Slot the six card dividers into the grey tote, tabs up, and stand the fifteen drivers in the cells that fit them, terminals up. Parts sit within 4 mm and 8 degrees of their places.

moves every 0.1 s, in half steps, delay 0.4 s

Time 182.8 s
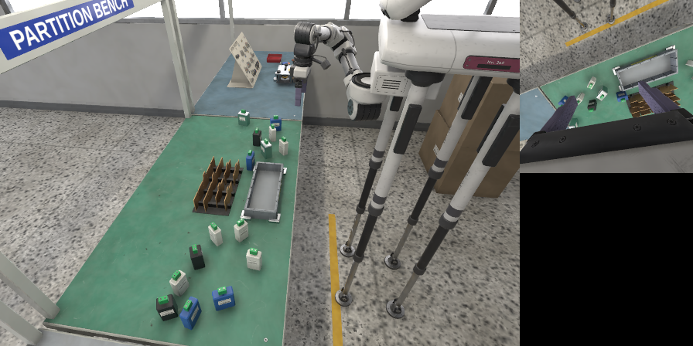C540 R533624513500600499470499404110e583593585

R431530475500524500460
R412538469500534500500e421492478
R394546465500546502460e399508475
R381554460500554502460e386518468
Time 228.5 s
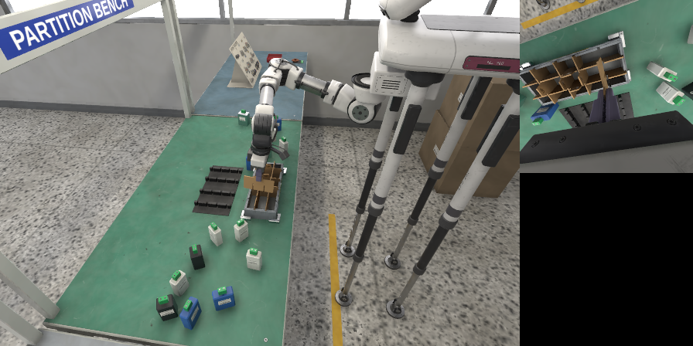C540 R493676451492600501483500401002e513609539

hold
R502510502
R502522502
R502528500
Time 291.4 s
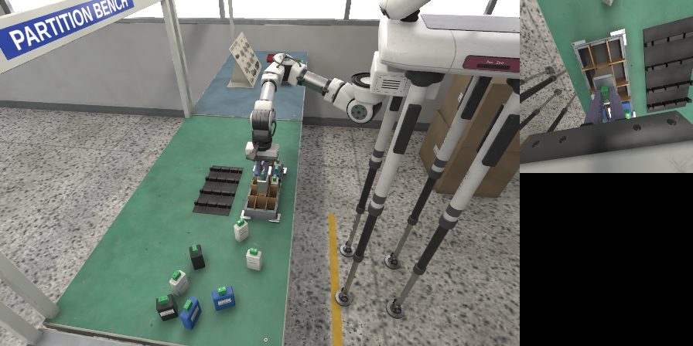C540 R495676459500600500401500516012e517607546

R502542500
R500532500
R500522500500500500519
hold
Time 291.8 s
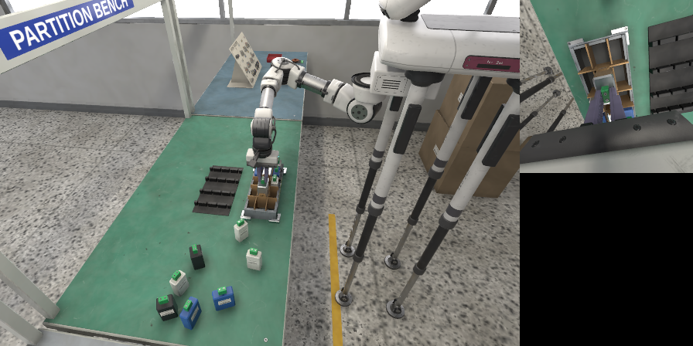C540 R495686459500600500401500516012e516612546

R500502500
hold
hold
hold
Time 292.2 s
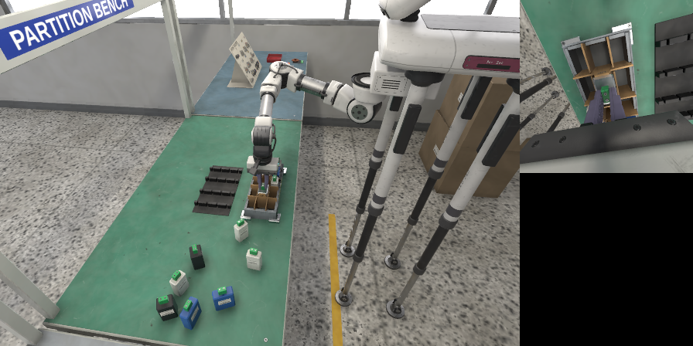C540 R495691459500600500401500517012e515614545

R500496500
R500478500
R499458494500498500500
R497442468500488500500
R491442437500472500500
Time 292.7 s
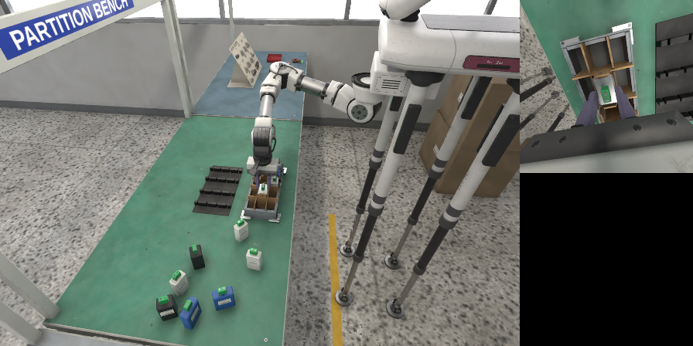C540 R495691459500600500401500517031e515614545

R485460401500450500500
R483482379500434500500
R484496369500422500500
R484500369500416502500
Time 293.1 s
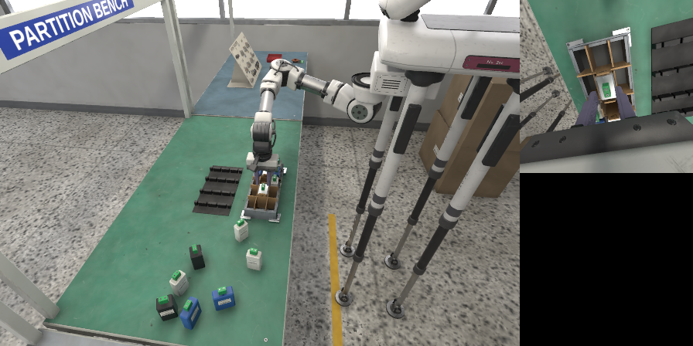C540 R494682455500600500401500511031e513610541

R482500371500414502500
R482500371500414502500
R482500369500418500500
R482502371500422500500
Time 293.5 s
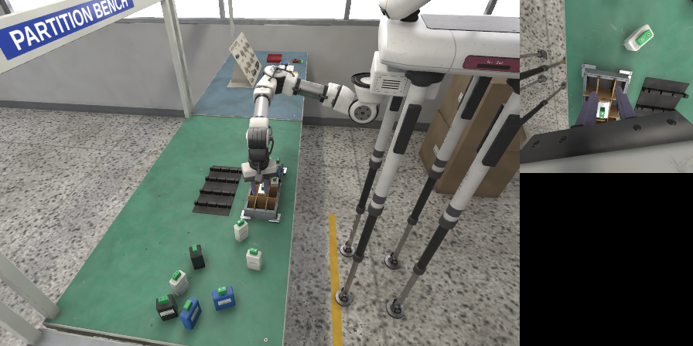C540 R491678431501600500407501464031e505613517

R483506383498436502500
R486512403498450502500
R489520433498470502500
R492526459500486502500
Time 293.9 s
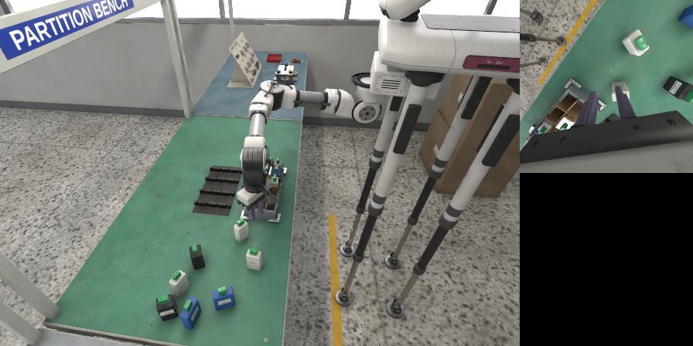C540 R488678402501600501448501415031e504617490

R494520483500496502500
hold
hold
hold
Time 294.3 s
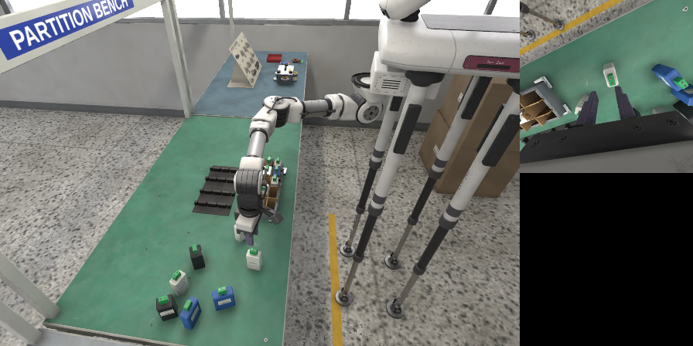C540 R486681387500600500470500405031e508621474

hold
R504512498500498500500
R508524499500496500500
R506536499
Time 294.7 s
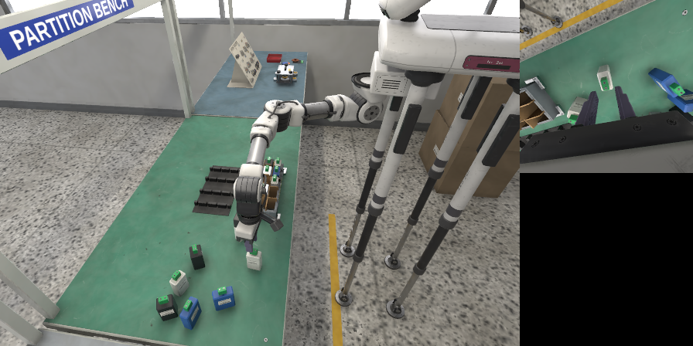C540 R485683386500600500471500404031e508621473

R502538500
R500532500
R500522500498500500469
hold
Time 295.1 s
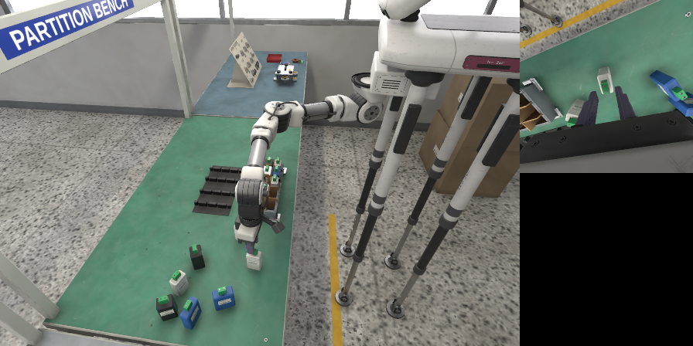C540 R487687386500600500472500404031e508623473

R500504500500500500500
hold
hold
hold
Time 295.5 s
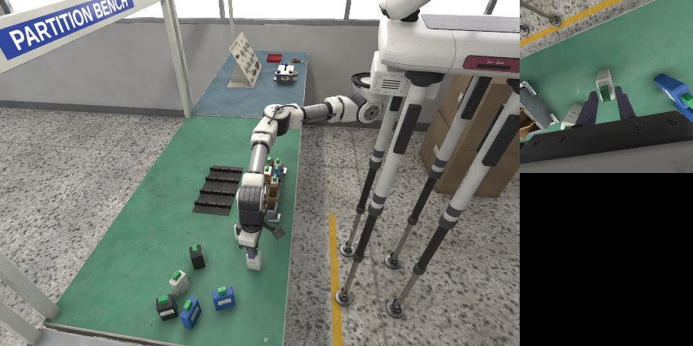C540 R486692386500600500472500404031e507626474

hold
hold
R500496500
R500476500
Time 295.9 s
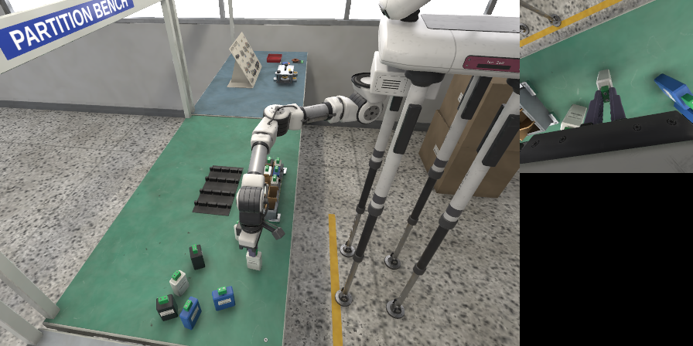C540 R487692386500600500472500404012e508626473

R500450500
R500418500
R501398506500502500500
R499388528500510500500
R500394558500520500500
R500428599500536498500
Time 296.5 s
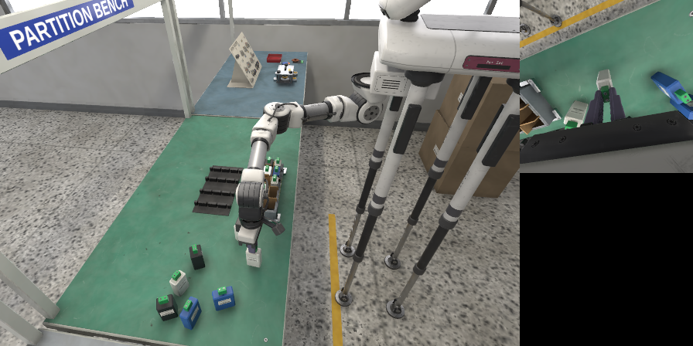C540 R487683386500600500472500404012e508621474

R501464627500552498500
R501490643500566498500
R504498646502574498500
R506502646502578498500
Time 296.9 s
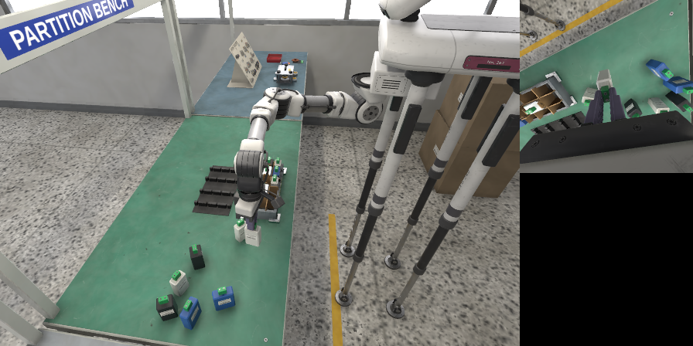C540 R487663396499600500460499408012e507610485

R503502644500580500500
R503502644500580500500
R503500644500578498500
R503500644500572498500
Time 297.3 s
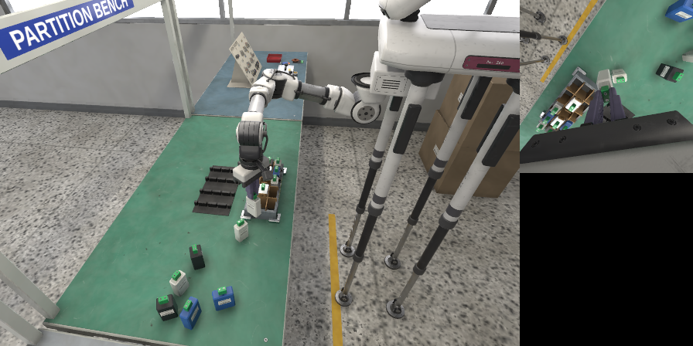C540 R487662425500600500421500438012e507606514

R503502640500566498500
R503514622502554500500
R502526596502540500500
R502538558502522500500
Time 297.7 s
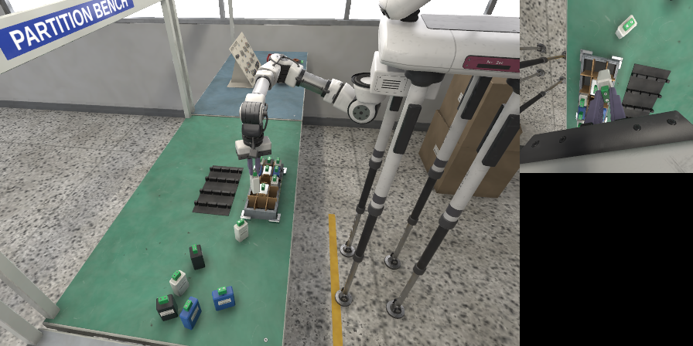C540 R488661454499600499401499487012e516602540

R501542528
R501528508
hold
hold
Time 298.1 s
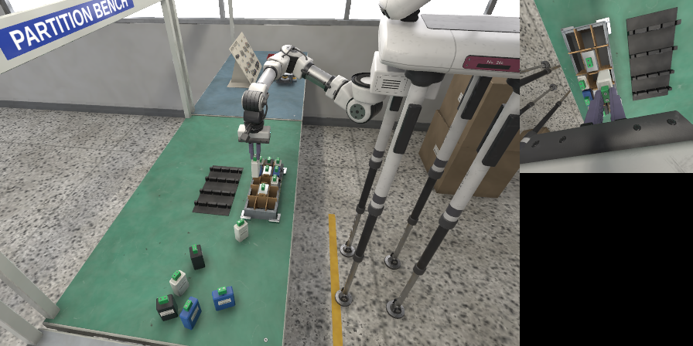C540 R488666474499600500401499516012e526602556

hold
R498512500
R498526500
R500532500
R500530500
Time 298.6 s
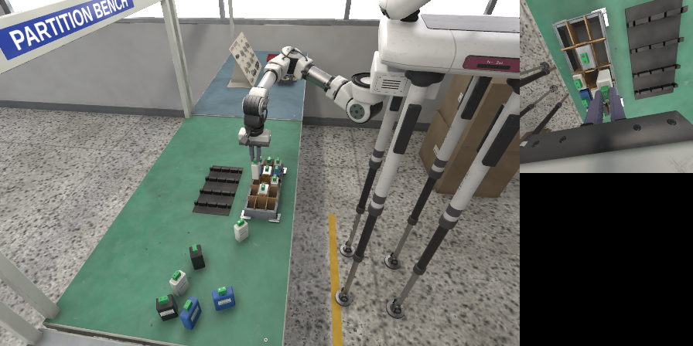C540 R488670475500600501401500517012e526603557

R500530500
R500532498
R500540500
R502546500
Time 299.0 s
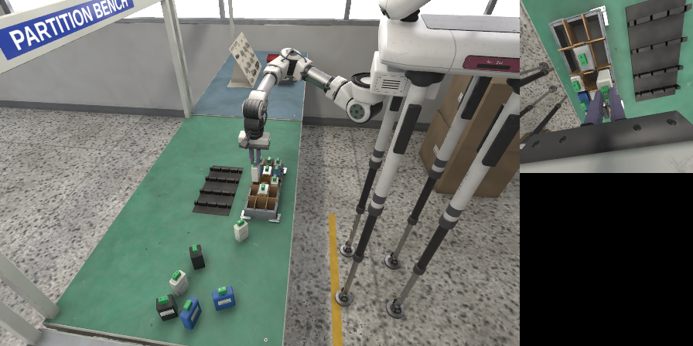C540 R488675475500600501401500517012e525606557

R502548500
R500544500
R500534500
R500522500498500500519
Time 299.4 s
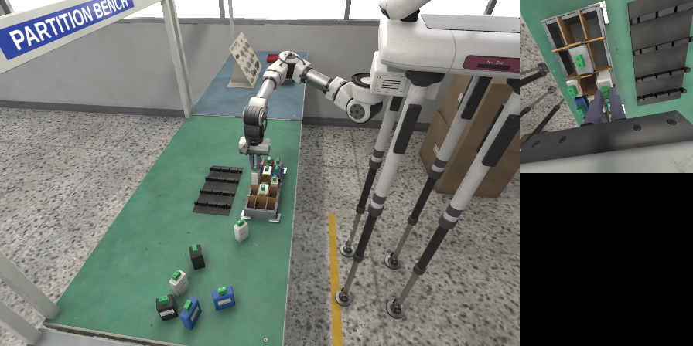C540 R488682475500600501401500517012e523610557

R500510500
hold
hold
hold
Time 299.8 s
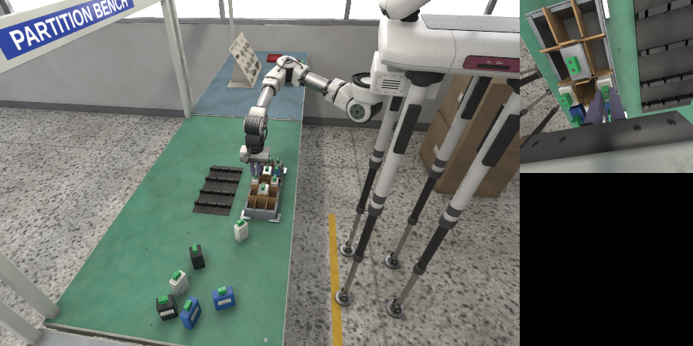C540 R488690475500600501401500517012e522613556

hold
R500496500
R500476498
R497456494
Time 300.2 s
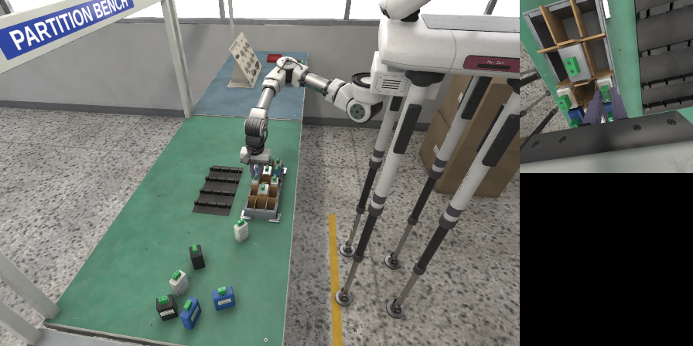C540 R488691475499600500401499517030e522613557

R491442469500508500500
R485442439500516500500
R475460402502528500500
R469482379500538500500
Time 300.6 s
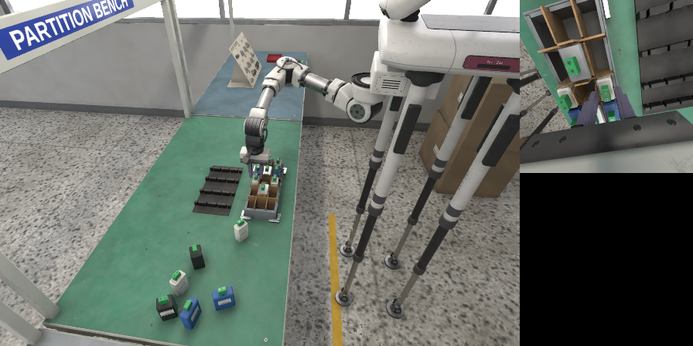C540 R488688475499600500401500517031e523611557

R468496367500546500500
R468500367500550500500
R468500369500550500500
R468502371498546502500
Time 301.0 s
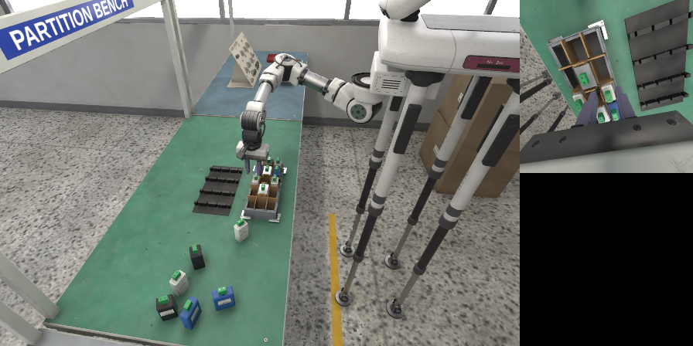C540 R484679460500600500405500530031e514607541

R472508384498538502500
R476514404498528502500
R483524435498518502500
R488528461
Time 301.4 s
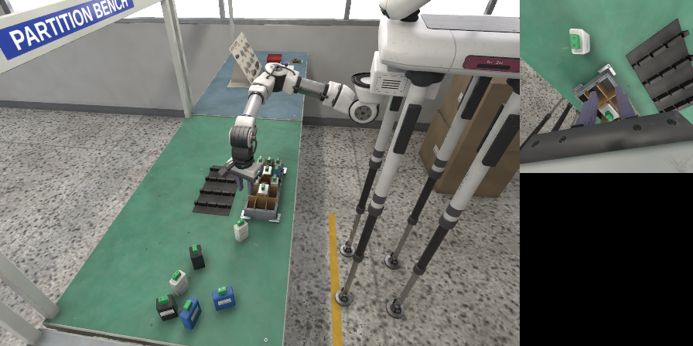C540 R478678434501600501420500560031e506609515

R494522483500502500500
R497508494500500500500
hold
hold
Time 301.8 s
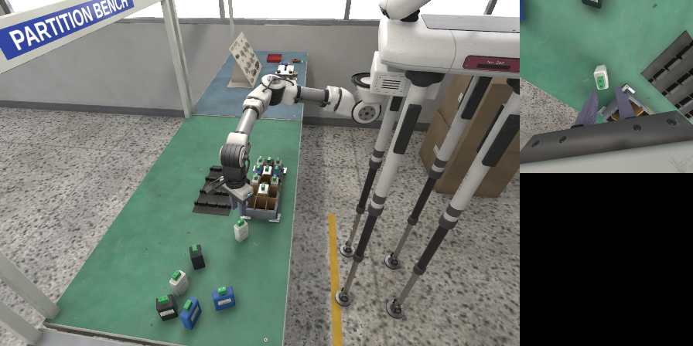C540 R474682416500600500432500574031e504612500

hold
R506512503
R513524505
R513534505
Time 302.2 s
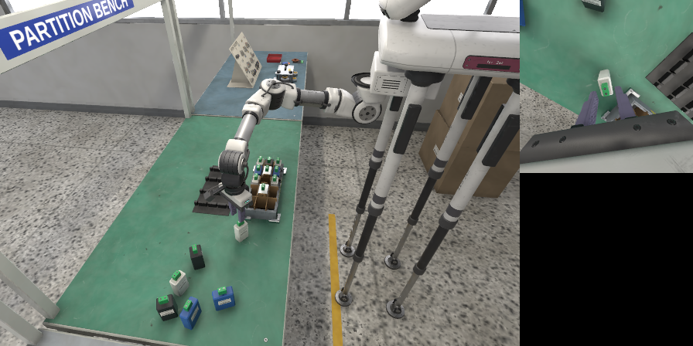C540 R473683415500600500433500574031e504613499

R504534502500502500500
R502528500
R500520500500500500469
R500510500
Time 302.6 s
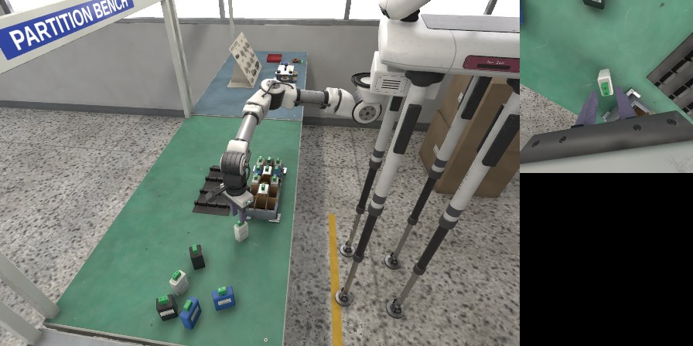C540 R475686415500600500432500574031e504615500

hold
hold
hold
hold
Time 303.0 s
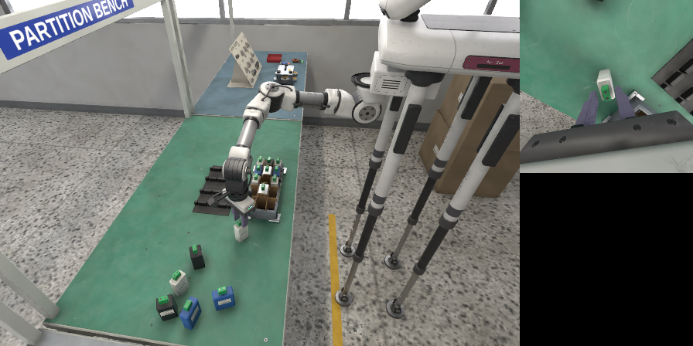C540 R475692416500600500433500574031e504617500

R500496500
R500478500
R500456500
R500428500
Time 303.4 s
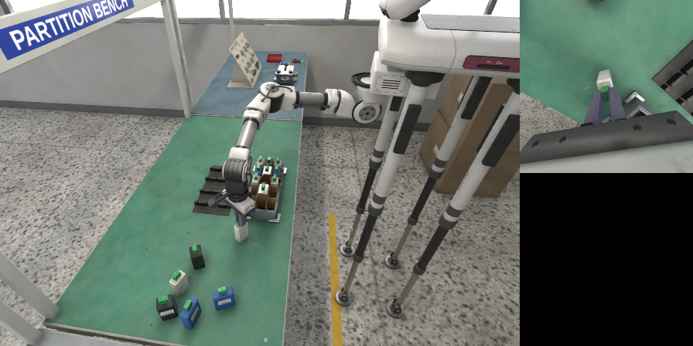C540 R475692415500600500433500574012e504617500

R502408502
R511394513500494500500
R527394527500486500500
R552420555500464500500
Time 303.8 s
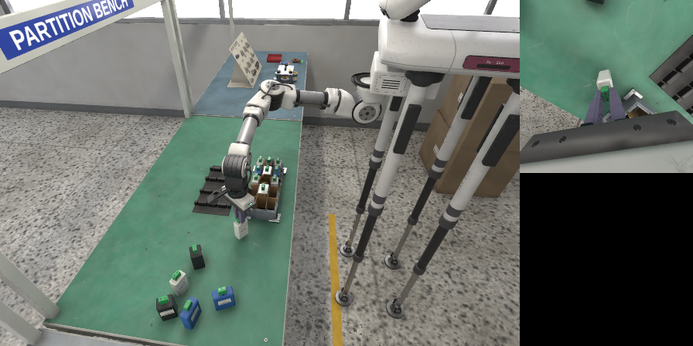C540 R475684415500600500433500574012e504613500

R575454579502444498500
R588482591502432498500
R588496589500430498500e519504603
R575514577500442498500
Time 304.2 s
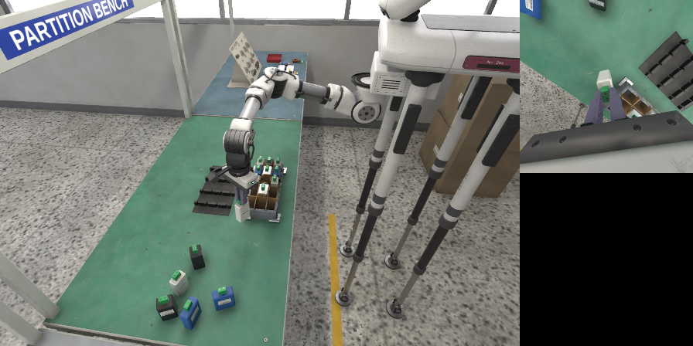C540 R480664421499600500425500566012e507602508

R559530560502458498500
R536540536502478498500
R516540516
R504526504
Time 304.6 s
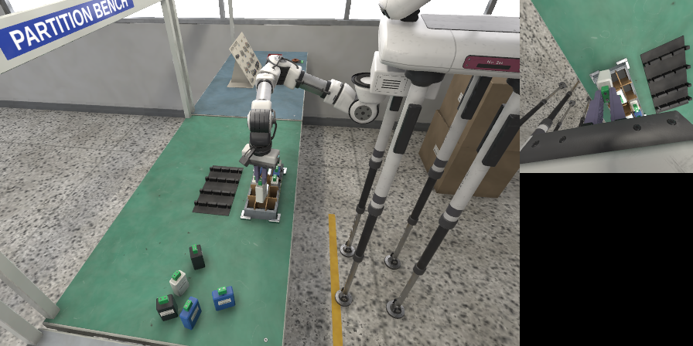C540 R497662438499600499403499526012e511601528

hold
hold
hold
R500512500
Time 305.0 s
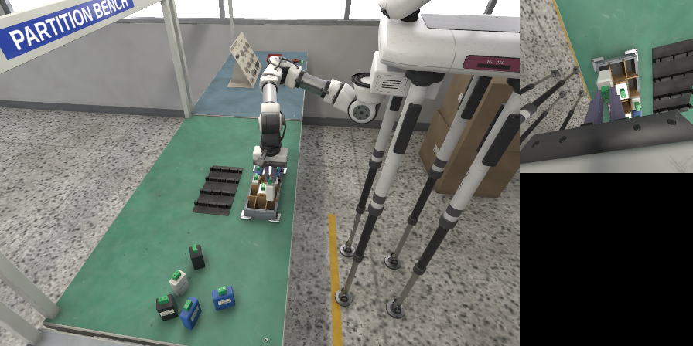C540 R502670443500600500401500517012e512605533

R502524500
R504532500
R502530500
R500530500
R500532500
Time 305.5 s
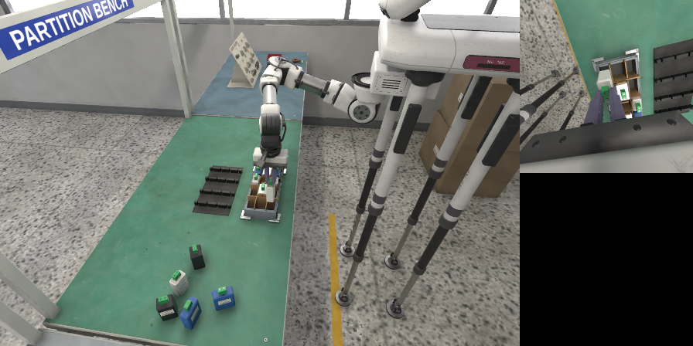C540 R502671443500600500401500517012e511606533

R500540500
R500546500
R500548500
R502544500
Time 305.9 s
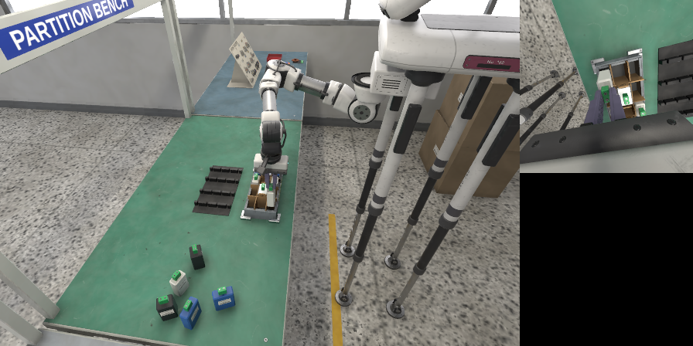C540 R502678443500600500401500517012e510609532

R500532500
R500522500500500500519
hold
hold
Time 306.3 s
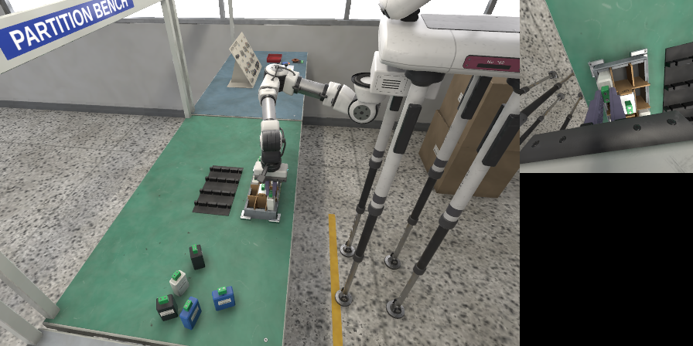C540 R502687443500600500401500517012e509613532

hold
hold
hold
R500496500
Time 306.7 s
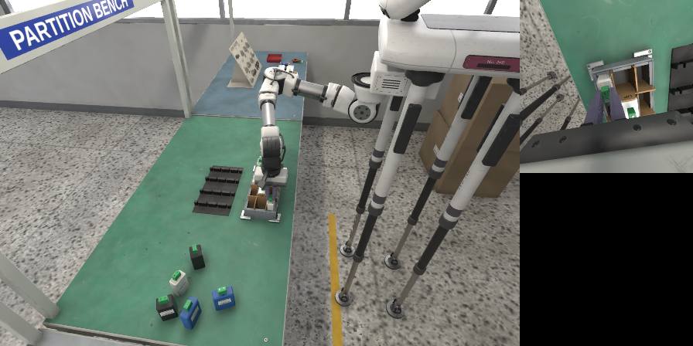C540 R502691443500600500401500517022e509615531

R500478500
R500452500
R500424500
R500406500
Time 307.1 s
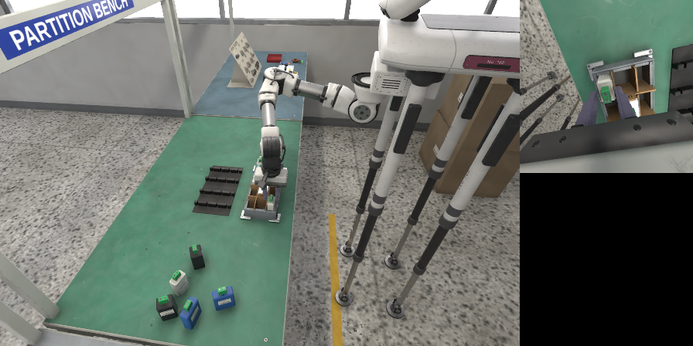C540 R502691443500600500401500517031e509614531

R498400500
R498406500
R500424500
R500446500
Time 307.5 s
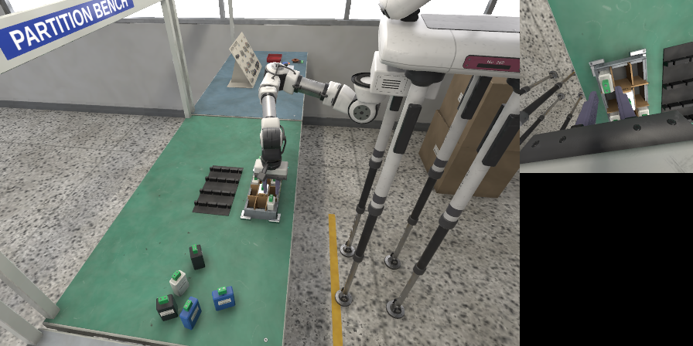C540 R502677443500600500401500517031e510608532

R500472500
R500490500
hold
hold
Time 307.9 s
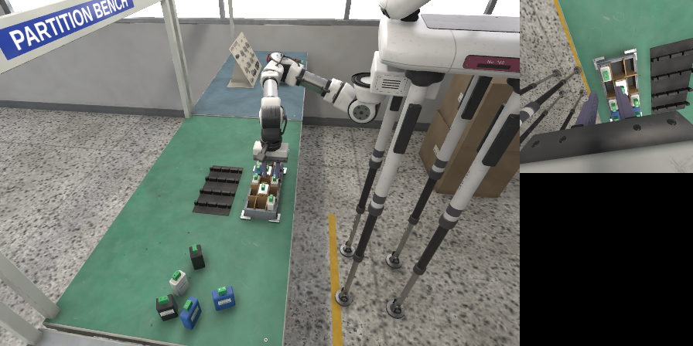C540 R502661443500600500401500517031e513600533

B499501500
B499504501
B499509502
B499515504
B499521505
B499526506
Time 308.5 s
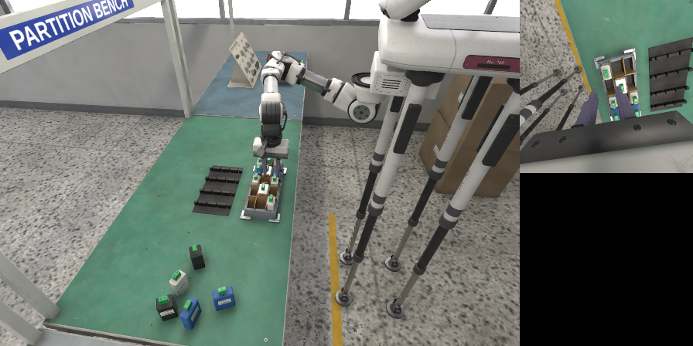C540 R502660443500600500401500517031e513600532

B498530507
B497533508
B497536509
B497540510
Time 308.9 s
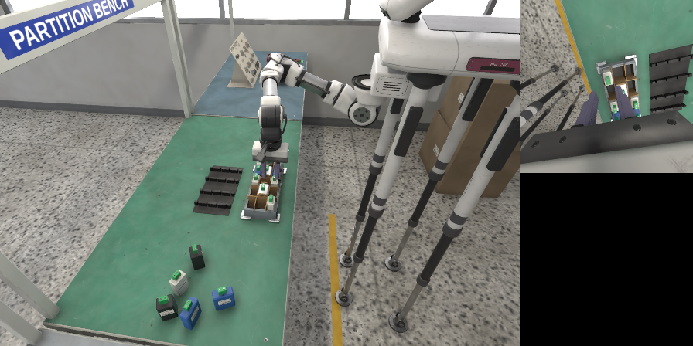C540 R501660435500600500401500516031e511600523

B497543510
B497544511
B497545511
B497546511
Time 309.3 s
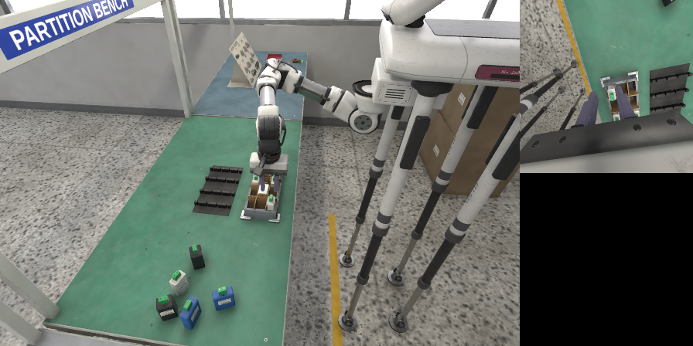C540 R500660418500600500401500513031e507600505

B497546511
B497545511
B497544511
B497542510
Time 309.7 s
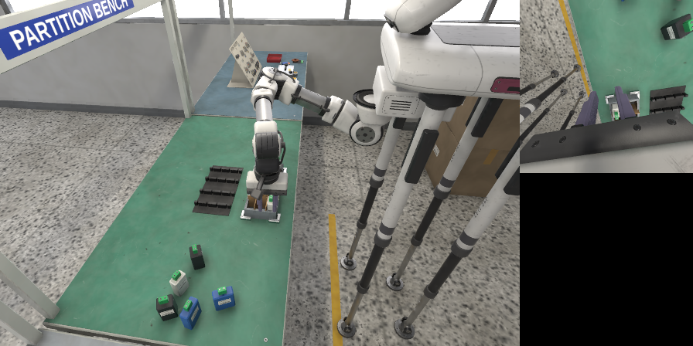C540 R498660396500600500401500510031e502600483

B497540510
B497537509
B497533508
B498529507
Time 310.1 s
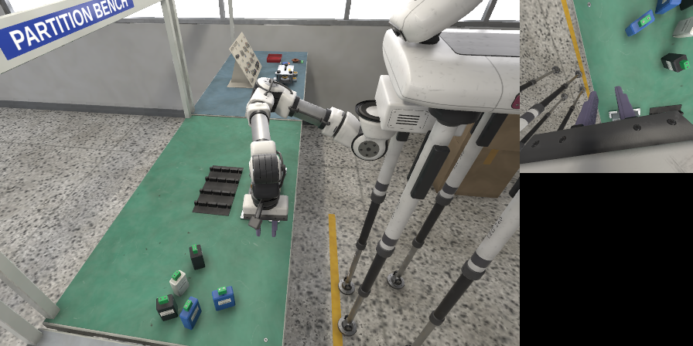C540 R496660370500600500400500507031e498600461

B499525506
B499520505
B499515503
B499510502
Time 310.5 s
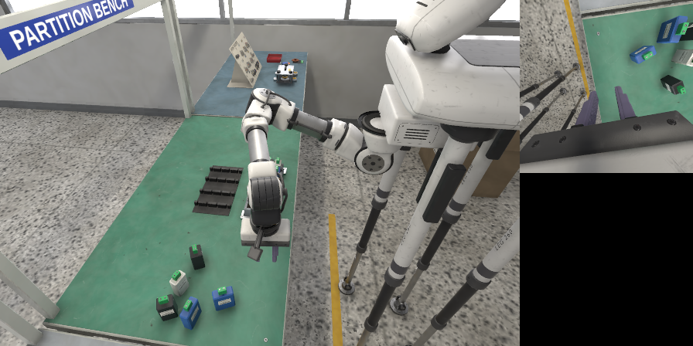C540 R496660355500600500400500505031e496600444

hold
hold
hold
hold
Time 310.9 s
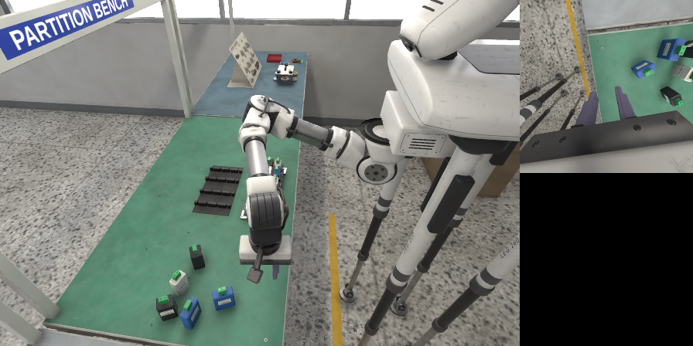C540 R496660345500600500400500504031e495600436

hold
R484506512500498500500
R467510525500496500500
R447516541500494500500
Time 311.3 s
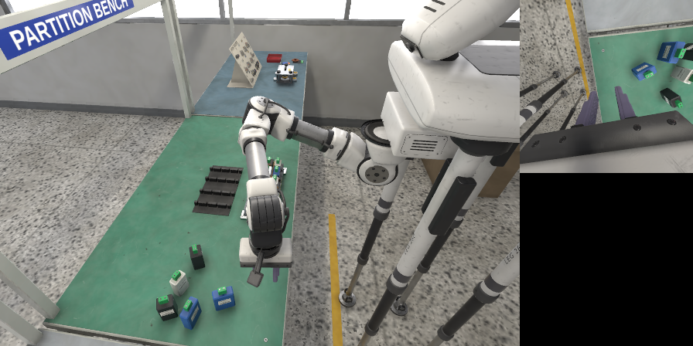C540 R496660345500600500400500503031e495600435

R435520550500492500500
R420526562500488500500
R408528569500486500500
R404532573500484500500
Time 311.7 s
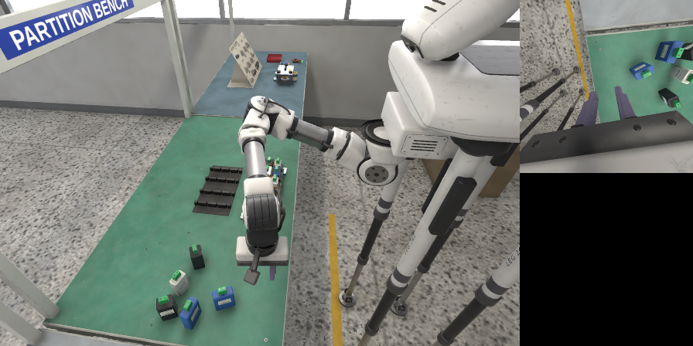C540 R492661348500600500400500502031e495602440

R402532573500482502500
R402530573500480502500
R402530573502482500500
R402532573502484500500
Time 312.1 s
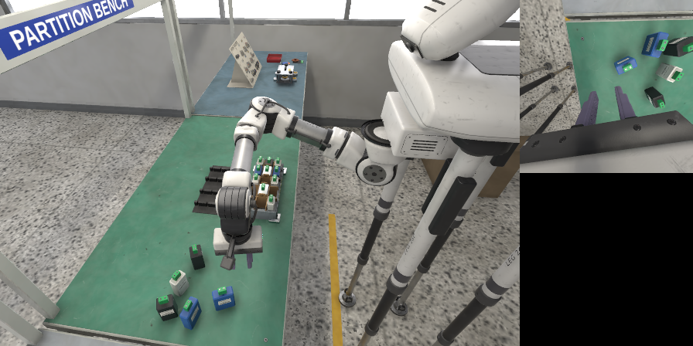C540 R472667363501600500400501492031e497607450

R408532569500486502500
R420532562500488502500
R435532548500490502500
R457532531
